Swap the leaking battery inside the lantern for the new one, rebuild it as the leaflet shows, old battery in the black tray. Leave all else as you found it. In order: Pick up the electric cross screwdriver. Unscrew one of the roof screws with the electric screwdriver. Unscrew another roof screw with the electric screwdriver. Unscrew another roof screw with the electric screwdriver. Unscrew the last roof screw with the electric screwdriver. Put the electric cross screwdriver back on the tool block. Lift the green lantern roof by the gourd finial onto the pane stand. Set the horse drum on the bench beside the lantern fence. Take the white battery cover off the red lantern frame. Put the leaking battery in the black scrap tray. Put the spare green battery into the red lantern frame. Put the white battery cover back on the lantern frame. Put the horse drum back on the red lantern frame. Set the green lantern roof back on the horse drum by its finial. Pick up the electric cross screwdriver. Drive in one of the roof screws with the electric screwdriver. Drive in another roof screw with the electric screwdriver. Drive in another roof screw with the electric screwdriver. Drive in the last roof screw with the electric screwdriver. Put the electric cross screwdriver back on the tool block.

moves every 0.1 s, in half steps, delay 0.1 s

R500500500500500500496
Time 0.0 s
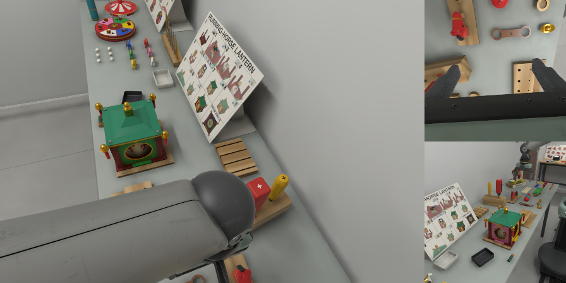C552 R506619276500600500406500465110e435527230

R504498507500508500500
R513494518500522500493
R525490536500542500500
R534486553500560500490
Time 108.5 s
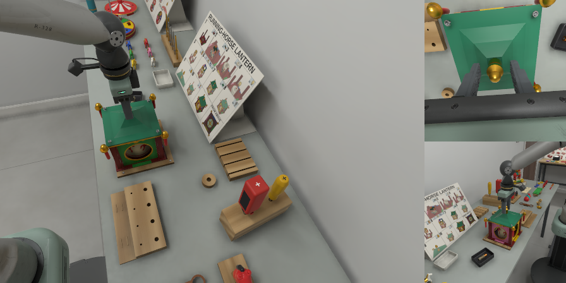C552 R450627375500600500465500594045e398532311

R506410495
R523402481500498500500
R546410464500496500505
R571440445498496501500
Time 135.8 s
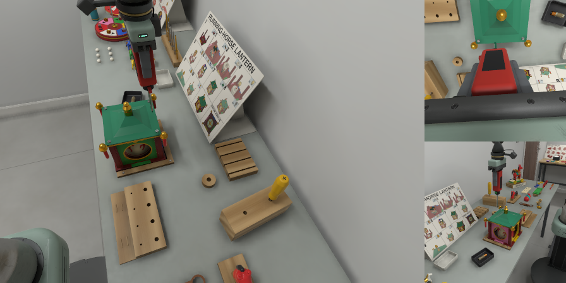C552 R467594374500600500464500593042e405531309

R515498453498506501500
R506498479
R502498493
hold
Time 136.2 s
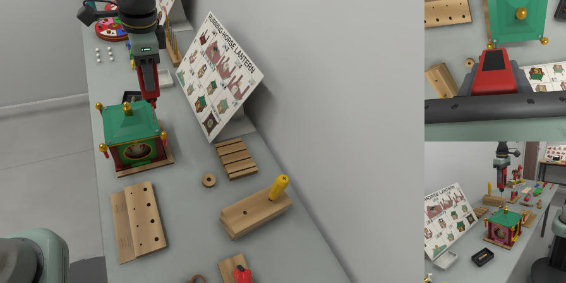C552 R470594365499600500467500595042e406529302

hold
hold
R500518500
R502538499
R502542499
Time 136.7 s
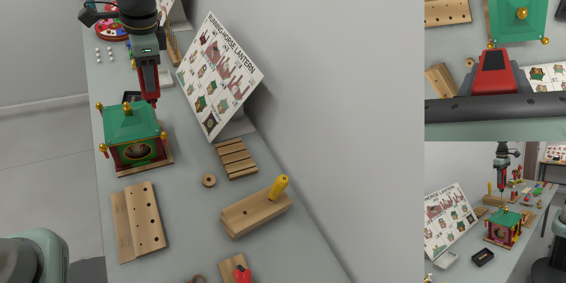C552 R470595364499600500467500594042e406529302

R500532500
R500518500
hold
hold
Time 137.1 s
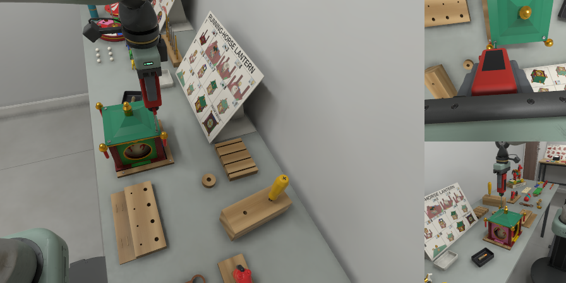C552 R471601364500600501467499594042e406529303

hold
R498518501
hold
hold
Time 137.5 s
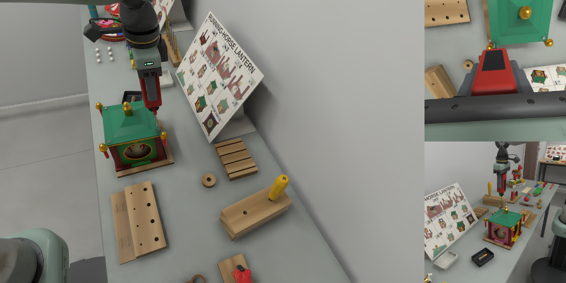C552 R471601364500600500467500594042e406529303

hold
hold
R499518498
hold
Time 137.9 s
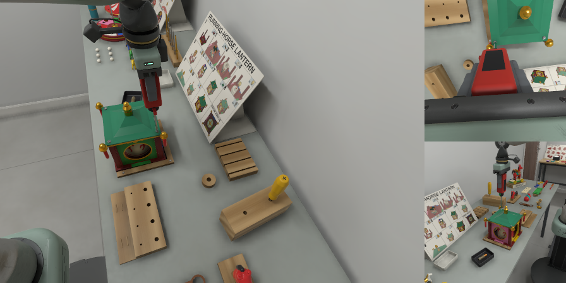C552 R471601364500600500467500594042e406529303

hold
hold
R498518501
hold
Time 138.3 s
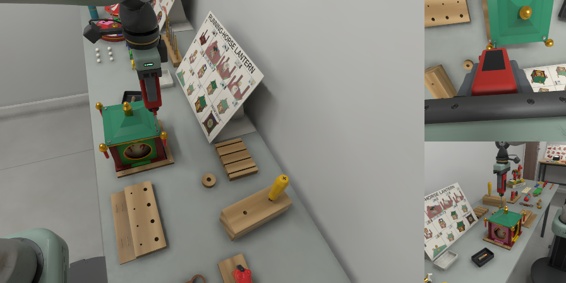C552 R471601364500600501467499594042e406529303

hold
R500518500
hold
hold
